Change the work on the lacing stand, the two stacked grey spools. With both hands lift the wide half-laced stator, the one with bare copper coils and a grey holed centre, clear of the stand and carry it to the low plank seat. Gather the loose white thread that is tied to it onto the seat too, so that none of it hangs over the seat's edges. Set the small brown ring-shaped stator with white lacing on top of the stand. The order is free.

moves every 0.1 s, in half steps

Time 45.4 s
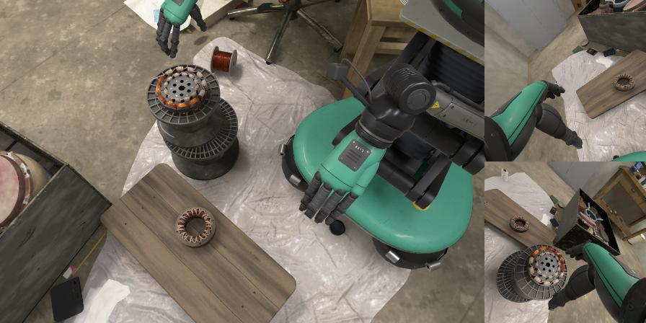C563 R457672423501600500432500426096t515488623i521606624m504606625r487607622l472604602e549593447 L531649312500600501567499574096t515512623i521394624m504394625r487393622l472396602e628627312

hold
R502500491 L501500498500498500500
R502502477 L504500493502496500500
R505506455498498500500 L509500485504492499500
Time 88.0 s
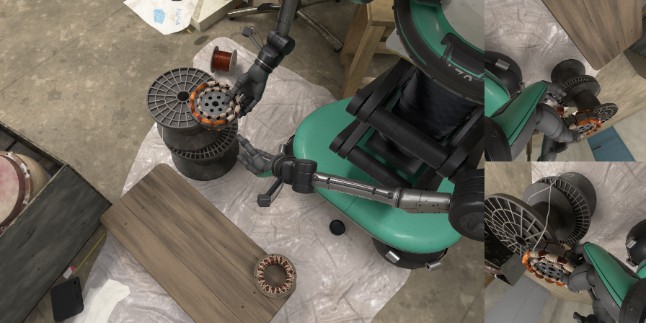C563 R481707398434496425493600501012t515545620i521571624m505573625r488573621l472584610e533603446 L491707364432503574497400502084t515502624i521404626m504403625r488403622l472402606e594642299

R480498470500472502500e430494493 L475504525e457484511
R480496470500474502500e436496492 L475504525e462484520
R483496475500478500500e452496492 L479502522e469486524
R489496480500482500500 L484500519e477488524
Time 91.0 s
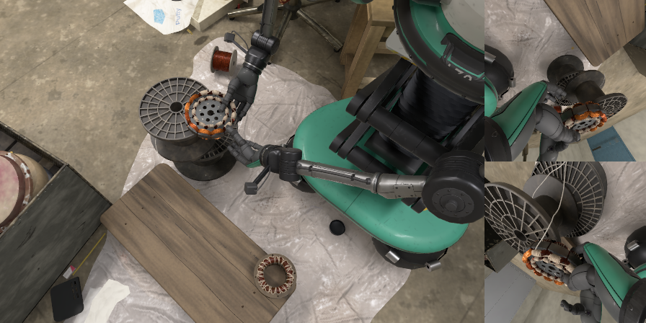C563 R478707392449493414491600498011t515546621i521571624m505573625r488573621l472584609e519603444 L484707371433504574497400502084t515502624i521404626m504403625r488403622l472402606e583637306

R499496496
R499490496 L500498500500498500500
R499486496e482482503 L499498502
R501484496e478480502 L497498505
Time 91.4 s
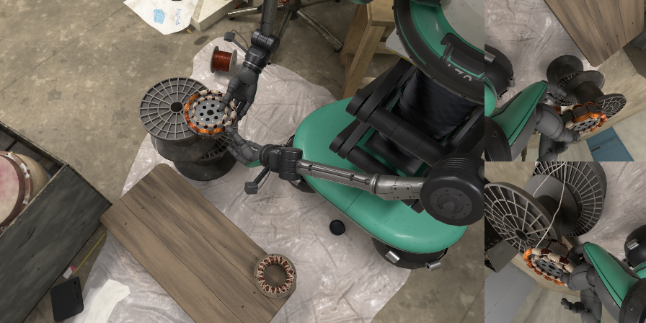C563 R478706392449494414491600498011t516546621i521571624m505572625r488572621l473583609e518602444 L484708371432504573497400502084t515502624i521404626m504403625r488403622l472402606e582637305

R501484496e482482503 L495496505498498500500
R506488492e490488502 L495496505
R508492492 L497498505500498498500
R515494488 L496496507500498498500
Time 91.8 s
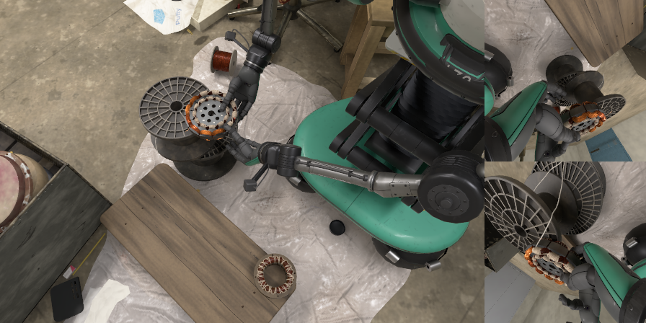C563 R479704391449494414491600499010t517547621i521571624m504573625r488572621l473583609e517600445 L483707372431505572496400503084t515502624i521404626m504403625r488403622l472402606e581636306

R519492487
R521494486 L497496505500498500500
R518490489 Le494494501
R511490493t500516492i500487497m500489496r500497500l500499500 L499498502500498500500
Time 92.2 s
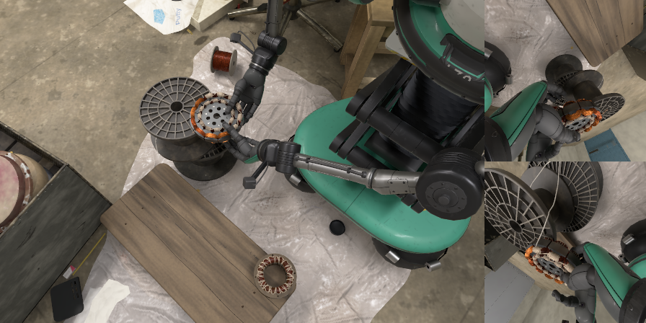C563 R483704388449495414491600499010t517547620i521572624m504573625r488572621l473583609e519600445 L482707373430505571496400503084t515502624i521404626m504403625r488403622l472402606e580636307

hold
hold
L502498500
Rr501496500l500499500
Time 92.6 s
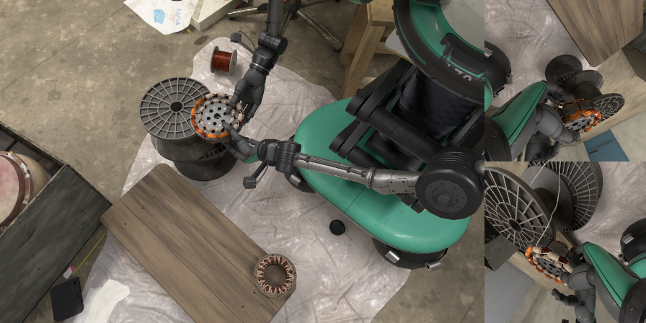C563 R483704388449495414491600499010t517547620i521572624m504573624r487572621l473582609e519600445 L482707373430505571496400503084t515502624i521404626m504403625r488403622l472402606e580635307

hold
hold
hold
hold
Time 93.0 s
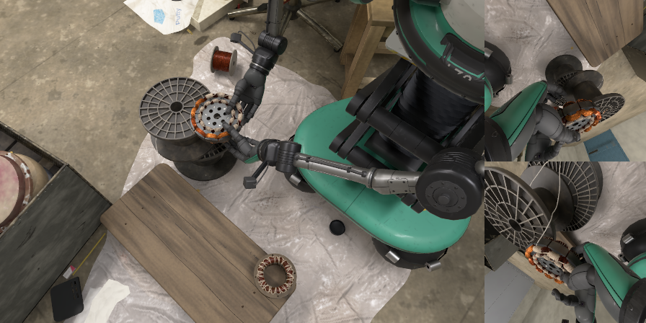C563 R483704388449495414492600499010t517547620i522572624m504573624r488572621l473582609e519600445 L482707373430505571496400503084t515502624i521404626m504403625r488403622l472402606e580635307

L502498500
Rt499516492r500496499
hold
hold
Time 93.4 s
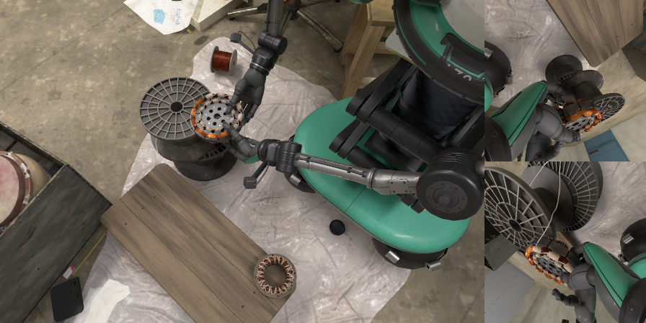C563 R483704388449495414492600499010t517547621i521571624m504573624r487572621l472582609e519600445 L483707373430505571496400503084t515502624i521404626m504403625r488403622l472402606e580636307

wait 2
Rt498515493
Lt500499500i500501500m500501500r500501500l500499499
Lt500495500i500504500m500505500r500505500l501502501
Li500504500l500501500
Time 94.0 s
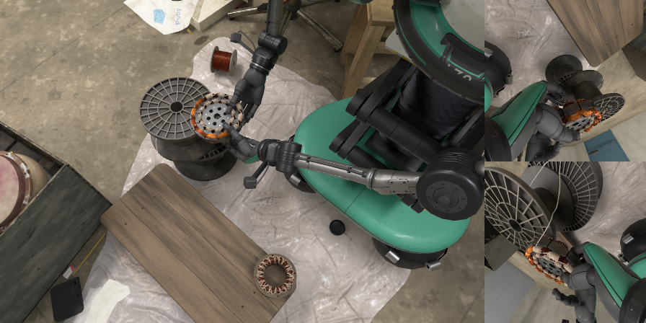C563 R483704388449495414492600499010t517547621i521571624m504573624r487571621l472582609e519600445 L483707373430505571496400503079t515499625i521406626m504406625r488406622l472403606e580636307

Lt500495500i500504500m500505500r500505500l500504502
Lt500496500i500504500m500505500r500505500l500503501
Lt500496500i500504500m500505500r500505500l500505502
Lt500496500i500504500m500505500r500505500l500505501
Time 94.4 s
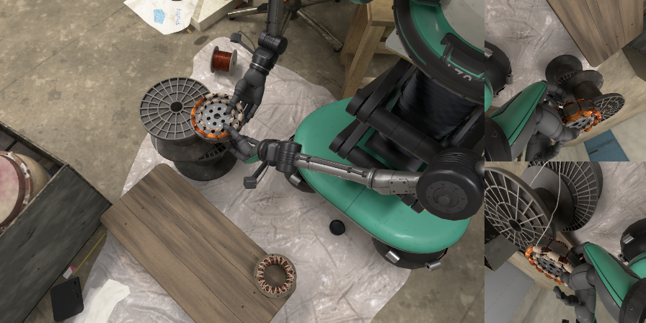C563 R483704388449495414492600499010t517547621i521571624m504573624r487571621l472582609e519600445 L483707373430505571496400503068t515494624i521411625m504412625r488412622l473410609e580636307

Lt500496500i500504500m500505500r500505500l500505501
Lt500496500i500504500m500505500r500505500l500504500
Rt497515493r501496499l501499500 Lt500496500i500505500m500505500r500505500l500505500
Lt500496500i500505500m500505500r500505500l500504500
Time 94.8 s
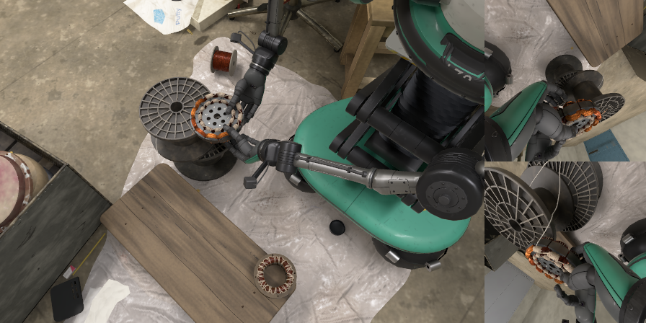C563 R483704388449495414492600499010t516547621i521571624m504573624r487571621l473582609e519600445 L483707373430505571496400503058t515490624i521416625m504418625r488418622l473416609e580636307

Lt500496500i500505500m500505500r500505500l500504500
Lt500496500i500505500m500505500r500505500l500504500
Lt500496500i500505500m500505500r500505500l500504500
Lt500496500i500505500m500505500r500505500l500504500
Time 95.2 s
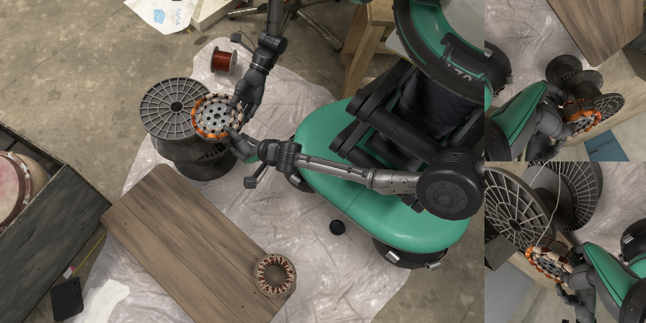C563 R483704388449495414492600499011t516547621i521571624m504573624r488571621l473582609e519600445 L483707373430505571496400503047t515485624i521422626m504424625r488424622l473421609e580636307

Lt500496500i500505500m500505500r500505500l500504500
Lt500496500i500505500m500505500r500505500l500504500
Lt500496500i500505500m500505500r500505500l500504500
Lt500495500i500505500m500505500r500505500l500505500
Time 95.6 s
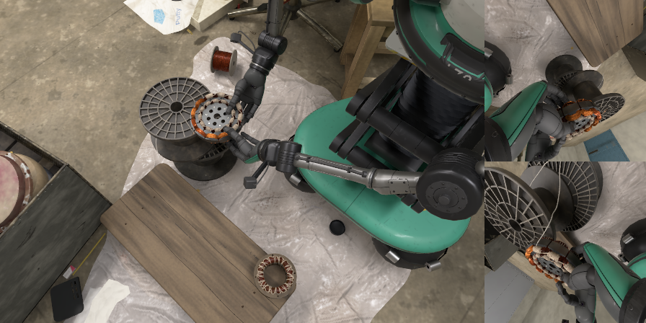C563 R483704388449495414492600499011t516547621i521571624m504573624r488571621l473582609e519600445 L483707373430505571496400503037t515481625i521428626m504430625r488430622l472426609e580636307

Lt500495500i500506500m500505500r500505500l500505500
Lt499500500i500501500m500505500r499500500l500505500
Lt500501500m500505500l500505500
Lm500505500r500499500l500505500
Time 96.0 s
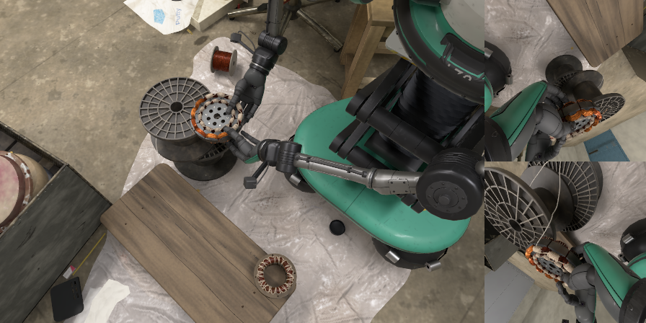C563 R483704388449495414492600499010t516547621i521571624m504573624r488571621l473582609e519600445 L483707373430505571496400503034t515482625i521429626m504436625r487430622l472432609e580636307

Lm500505500l500505500
Lm500505500l500505500
Lm500505500l500506500
Lm500506500l500506500
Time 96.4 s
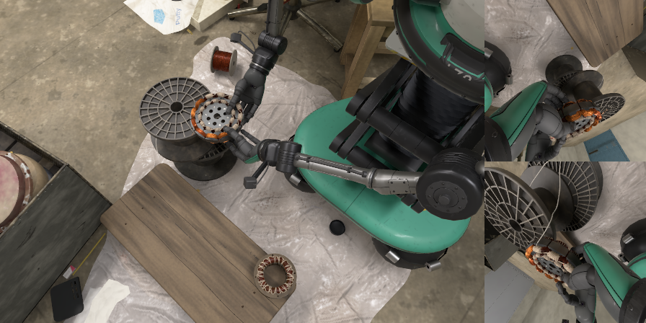C563 R483704388449495414491600499010t516547621i521571624m504573624r488571621l473582609e519600445 L483707373430505571496400503032t515482625i521429626m504441626r487430622l472439609e580636307

Lm500506500l500506500
Lm500507499l500506500
L500496502t500495500i500502500m500505499r500501500
R502496500 Lt501481496i500509498m500505497r500503499l501498500
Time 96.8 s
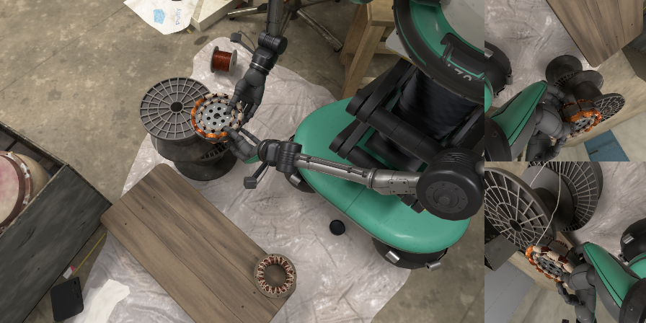C563 R483704388449495414491600499010t516547621i521571624m504572624r488571621l473581609e519600445 L483707373430505571496400504031t515482625i521430626m504444627r487431622l472445609e580636307

Lt503468491i500515496m500508495r500504499
Lt504462487i500519494m500511494r500505499
Li499519494m500512494
Rt498515492m500490497r501497500l499500500 Li499521493m501513494l500501500
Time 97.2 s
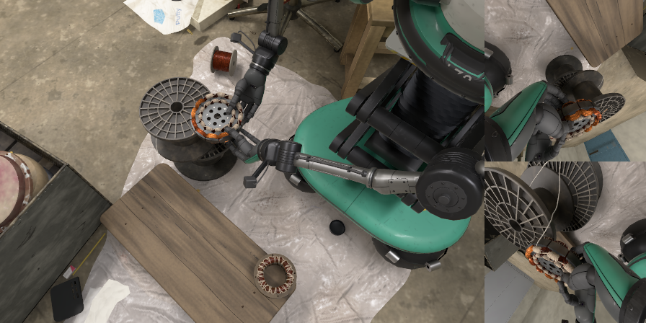C563 R483704388450495414491600499010t515546621i521571624m504572624r488571621l473581609e519600445 L483707373430506571496400504021t509474623i521432625m504445625r487433621l473442609e580636307

Lt507466488m501513494r501506499
Lt512470489i500521493m501513494r501506498l500502500
R500500502t499515493i499488498l500499500
Rt499507497i500495499m500495499r500499500
